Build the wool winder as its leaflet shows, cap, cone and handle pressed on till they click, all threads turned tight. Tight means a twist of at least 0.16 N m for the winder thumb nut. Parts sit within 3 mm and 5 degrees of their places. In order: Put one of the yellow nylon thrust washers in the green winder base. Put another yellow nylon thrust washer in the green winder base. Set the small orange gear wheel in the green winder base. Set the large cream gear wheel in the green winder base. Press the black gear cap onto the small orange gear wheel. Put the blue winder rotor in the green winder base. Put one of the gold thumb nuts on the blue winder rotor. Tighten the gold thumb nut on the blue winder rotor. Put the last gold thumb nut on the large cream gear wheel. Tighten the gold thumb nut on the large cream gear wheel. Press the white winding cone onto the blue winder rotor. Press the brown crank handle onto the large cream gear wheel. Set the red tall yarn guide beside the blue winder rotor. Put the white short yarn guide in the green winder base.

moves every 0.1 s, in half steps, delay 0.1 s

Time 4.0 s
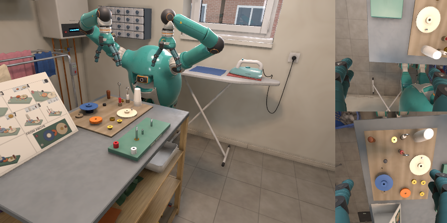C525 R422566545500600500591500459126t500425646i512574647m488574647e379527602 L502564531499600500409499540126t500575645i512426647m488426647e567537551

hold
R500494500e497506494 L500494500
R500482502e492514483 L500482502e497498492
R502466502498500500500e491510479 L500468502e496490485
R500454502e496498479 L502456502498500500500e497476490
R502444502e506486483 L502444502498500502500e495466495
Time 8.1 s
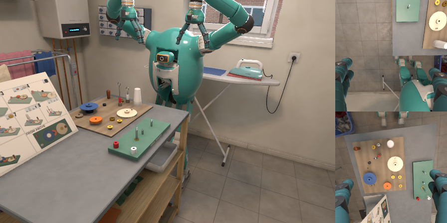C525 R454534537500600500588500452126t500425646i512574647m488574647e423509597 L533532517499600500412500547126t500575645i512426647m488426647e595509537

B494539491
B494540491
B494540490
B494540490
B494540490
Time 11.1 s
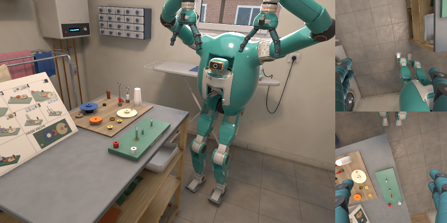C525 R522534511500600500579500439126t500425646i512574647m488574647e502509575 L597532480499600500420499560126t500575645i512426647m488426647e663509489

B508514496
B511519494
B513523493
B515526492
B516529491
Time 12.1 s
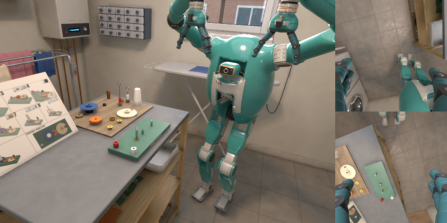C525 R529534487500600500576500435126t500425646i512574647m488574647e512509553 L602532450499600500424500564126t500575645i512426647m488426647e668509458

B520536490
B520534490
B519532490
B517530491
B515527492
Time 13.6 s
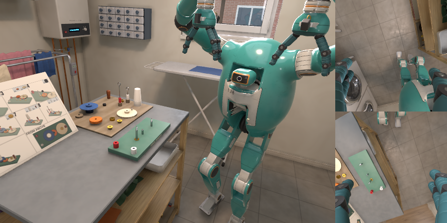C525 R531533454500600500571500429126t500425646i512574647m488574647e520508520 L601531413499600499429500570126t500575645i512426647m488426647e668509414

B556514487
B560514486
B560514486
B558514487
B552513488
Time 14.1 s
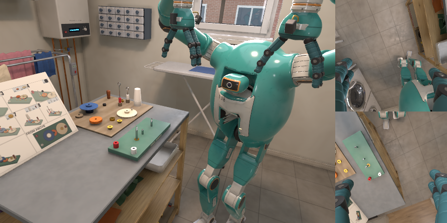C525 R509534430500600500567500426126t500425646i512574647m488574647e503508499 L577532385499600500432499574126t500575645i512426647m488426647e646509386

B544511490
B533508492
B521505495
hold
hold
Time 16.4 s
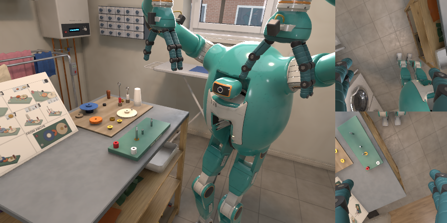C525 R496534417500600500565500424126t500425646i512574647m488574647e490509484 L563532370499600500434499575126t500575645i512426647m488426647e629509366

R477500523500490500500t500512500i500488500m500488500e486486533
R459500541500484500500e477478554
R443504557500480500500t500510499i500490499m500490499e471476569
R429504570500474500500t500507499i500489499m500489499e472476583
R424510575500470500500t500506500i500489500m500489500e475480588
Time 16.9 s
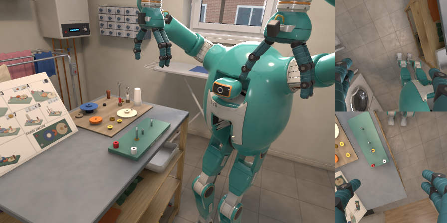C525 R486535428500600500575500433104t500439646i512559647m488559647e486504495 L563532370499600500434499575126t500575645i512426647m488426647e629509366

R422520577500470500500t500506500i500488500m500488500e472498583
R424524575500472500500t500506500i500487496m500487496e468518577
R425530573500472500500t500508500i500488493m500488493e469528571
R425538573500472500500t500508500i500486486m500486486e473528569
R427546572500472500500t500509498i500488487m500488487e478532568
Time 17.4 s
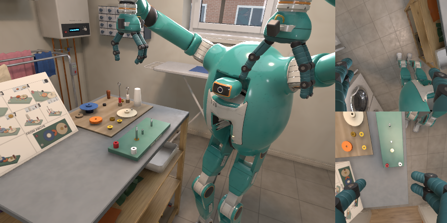C525 R465541449500600500590499456074t500449645i512539641m488539641e478506517 L563532370499600500434499575126t500575645i512426647m488426647e629509366

R433556568502474500500t500509495i500490492m500490492e482534562
R438564561500476502500t500509491i500497497m500497497e487530559
R441576557500478502500t500511487i500497499m500497499e487536555
R448582550500480500500t500511489e488540547
R452588545500482500500t500509493m500498500e491538541 L500498500
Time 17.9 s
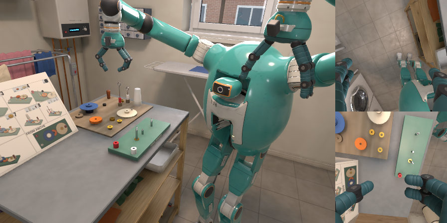C525 R448559466500600500598500478046t500465634i512528631m488528631e473515534 L563532370499600500434499575126t500575645i512426647m488426647e629509366

R461596538500486500500t500504502i500496499m500496499e492536533
R468600532500490502500t500494504i500499500m500499500e492542531
R475604525500492502500t500499499
R479606520500492500500t500501497
R486608512500494500500t500504497
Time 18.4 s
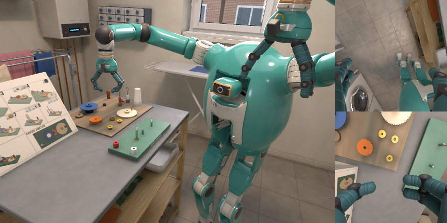C525 R439586476500600500600500490041t500468632i512526630m488526630e471526543 L563532370499600500434499575126t500575645i512426647m488426647e629509366

R491608507m500501500
R496604503500498500500t500503499
R498590502e495530493
R498566502t500501500
R498538500
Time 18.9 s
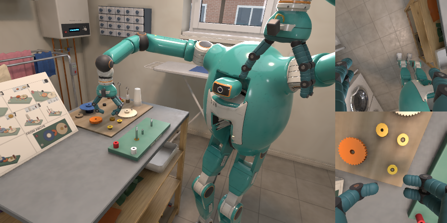C525 R437613477501600500600499493037t500472629i512526630m488526630e469537543 L563532370499600500434499575126t500575645i512426647m488426647e629509366

R500518500
R502508500
hold
hold
R502510500t500501500
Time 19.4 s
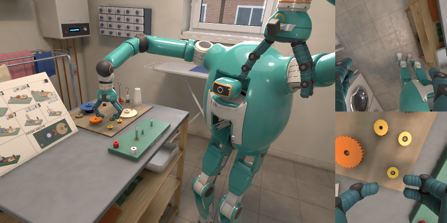C525 R437617477500600500600500493037t500472630i512526630m488526630e469539542 L563532370499600500434499575126t500575645i512426647m488426647e629509366

R504524500
R506544501t500502499i500498500m500498500
R506554501t500500499i500500501m500500501
R502544500500500502500t500502500i500499500m500498500
R500530502t500500501m500499500
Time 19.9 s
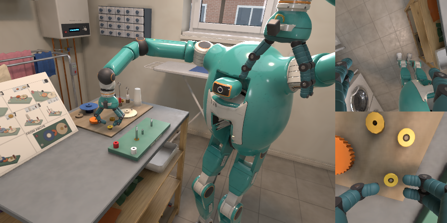C525 R439626478500600500600500493035t500473629i512525631m488526631e468543541 L563532370499600500434499575126t500575645i512426647m488426647e629509366

R500514500
hold
R500500500
Rt500508500i500492500m500492500
Rt500512500i500488500m500488500
Ri500489500m500488500
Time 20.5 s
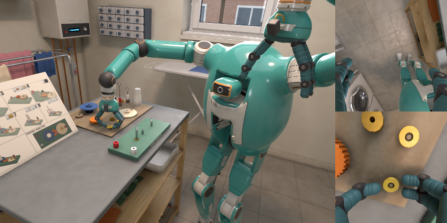C525 R439629478500600500600500493027t500478630i512521631m488521631e468545541 L563532370499600500434499575126t500575645i512426647m488426647e629509366

Rt500507500i500495500m500495500
Rt500496499i500499499m500499499
Rt500498497i500498498m500497497
Rt500500496i500496497m500496497
Rt500504498i500495498m500495498
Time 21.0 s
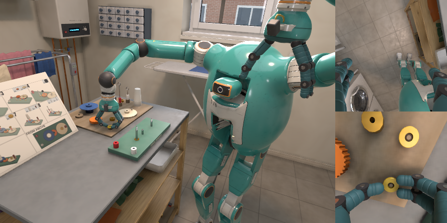C525 R439629478500600500600500493018t500480629i512515630m488515630e468545541 L563532370499600500434499575126t500575645i512426647m488426647e629509366

hold
hold
hold
R500488500t500505498
R500476500
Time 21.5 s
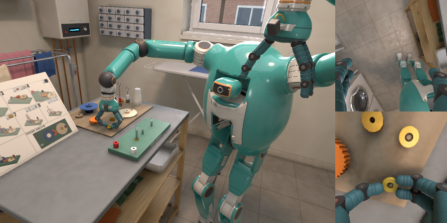C525 R439629478500600500600500493017t500480629i512515630m488514630e468545541 L563532370499600500434499575126t500575645i512426647m488426647e629509366

R504464499
R515458496
R540454487
R565462478e502472502
R582478472
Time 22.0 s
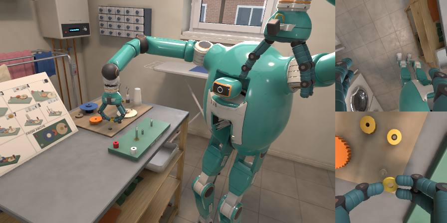C525 R445618475499600500600501493017t500480630i512515630m488514630e469540543 L563532371499600500434499575126t500575645i512426647m488426647e629509366

R590492469
R592498469
R592498469
R584500472
R572500475
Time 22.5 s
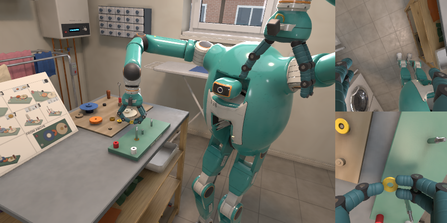C525 R469616467499600500600501493017t500480630i512515630m488514630e468538540 L563532371499600500434499575126t500575645i512426647m488426647e629509366

R549502482500500498500e499498476
R531502490
R515500496
hold
hold
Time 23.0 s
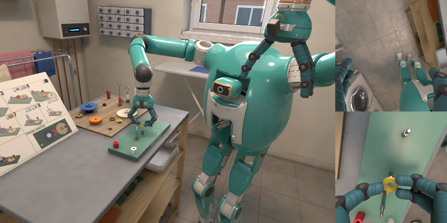C525 R479617464500600500600500493017t500480630i512515630m488514630e468538534 L563532370499600500434499576126t500575645i512426647m488426647e629508366

hold
R500502500
R500506500
R500510498500500502500
R500512498500500504500
R500512498
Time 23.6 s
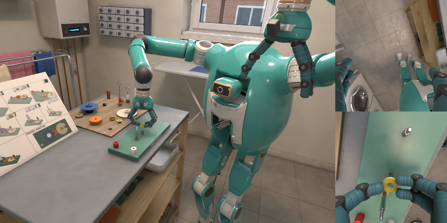C525 R479618463499600500600501493017t500480630i512515630m488514630e468538534 L563532370499600500434499575126t500575645i512426647m488426647e629509366

R500512500500500502500
R500512500
R500512500502500502500
R500512500
R500512500
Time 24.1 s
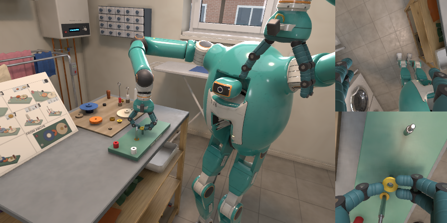C525 R479621463497600500600503493017t500480630i512515630m488514630e467540533 L563532371499600500434499575126t500575645i512426647m488426647e629508366

R500510500
R500510500
R500512500
R500512500
R500512500
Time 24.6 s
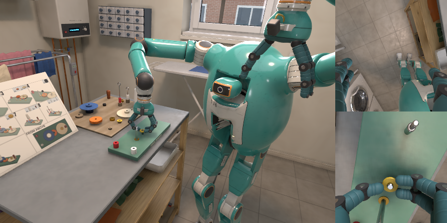C525 R479624463497600500600503493017t500480630i512515630m488514630e467542532 L563532370499600500434499575126t500575645i512426647m488426647e629509366

R500512500
R500510500
R500510500
R500510500
hold
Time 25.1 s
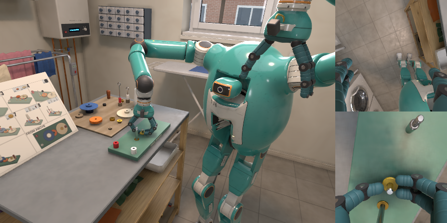C525 R479627463497600500600503493017t500480630i512515630m488514630e467544532 L563532370499600500434499575126t500575645i512426647m488426647e629509366

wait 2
R500498500t500502498i500498499m500498499
Rt500501500i500499500m500499500
R500498500t500499500i500501500m500501500
Rt500497500i500503500m500503500
Rt500495500i500505500m500505500
Rt500494500i500509500m500510500
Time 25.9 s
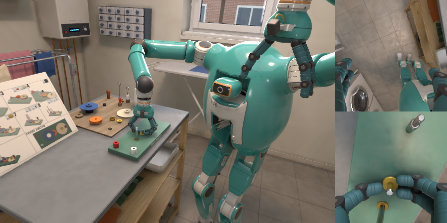C525 R479627463497600500600503493021t500478630i512516630m488516630e467544532 L563532370499600500434499575126t500575645i512426647m488426647e629509366

Ri500508500
Rt500498500
hold
R500498500
R500490500
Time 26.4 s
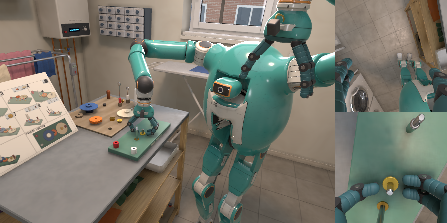C525 R479627463497600500600503493034t500473630i512525630m488525630e467544532 L563532370499600500434499575126t500575645i512426647m488426647e629509366

R500480500
R500468500
R498458502t500499500i500502500m500502500
R489452511500496500500
R475452525500492500500
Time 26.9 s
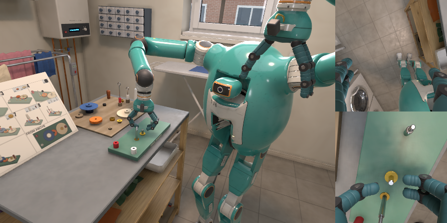C525 R478619464497600500600503493036t500473630i512526630m488526630e467540533 L563532370499600500434499575126t500575645i512426647m488426647e629509366

R454466545500486500500
R436482561500480498500
R427494568500478498500
R427500570500478498500
R427502570500478498500e517486555
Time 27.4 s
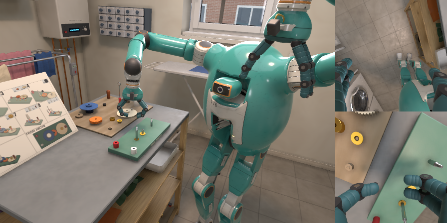C525 R464613478498600500600502509037t500473630i512527631m488527630e470535548 L563532371499600500434499575126t500575645i512426647m488426647e629509366

R429504568500478498500
R438514559500480500500
R448524546500484500500
R468528528
R486524512500496500500
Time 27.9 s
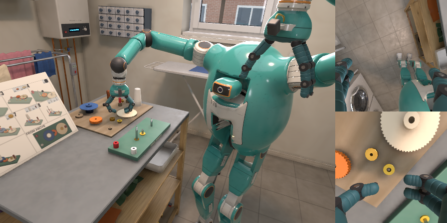C525 R447617494500600499597500526037t500473630i512527631m488527630e474534559 L563532371499600500434499575126t500575645i512426647m488426647e629509366

hold
R500504502
hold
hold
R500510500i500499500m500499500
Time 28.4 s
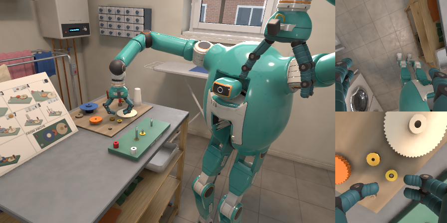C525 R446619495500600499596500527037t500473630i512527631m488527630e474535560 L563532370499600500434499575126t500575645i512426647m488426647e629509366

R500520498t500501500i500499500m500500501
R502534498t500503499i500498499m500498499
R502542500502500500500t500501500i500499500m500499500
R500536500t500502499i500499499m500498499
R500522500t500503499i500497499m500497499
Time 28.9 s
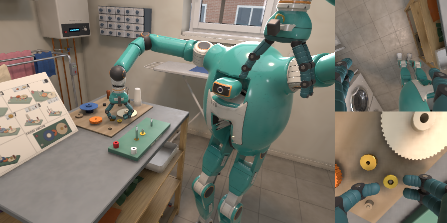C525 R447627495500600500596500527034t500474629i512525630m488526630e473538558 L563532370499600500434499575126t500575645i512426647m488426647e629509366

R500512500t500499500i500500501m500499500
Rm500500501
Rt500498501i500501501m500501501
Rt500503500i500496500m500496500
Rt500512500i500488500m500488500
Rt500512500i500488500m500488500
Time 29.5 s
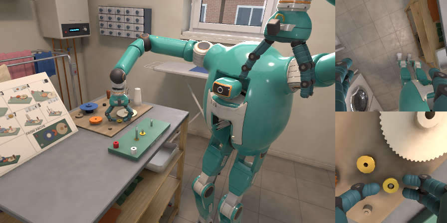C525 R447629495500600500596500527033t500474629i512524631m488524631e473540557 L563532370499600500434499575126t500575645i512426647m488426647e629509366

Rt500499500i500500499m500500499
Rt500499499i500501499m500500499
Rt500500498m500500498
Rt500503498i500497499m500497499
Rt500504499i500496499m500497499
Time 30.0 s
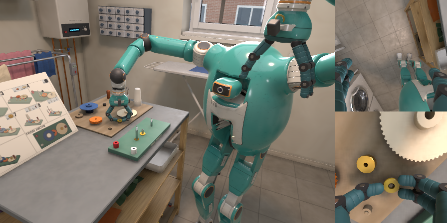C525 R447629495500600500596500527020t500481629i512518630m488517630e473540557 L563532370499600500434499575126t500575645i512426647m488426647e629509366

Rt500504501i500496500m500496501
Rt500500501i500500501m500501501
Rt500502499i500498499m500499499
R500500500t500503498i500497498m500497498
R500492500
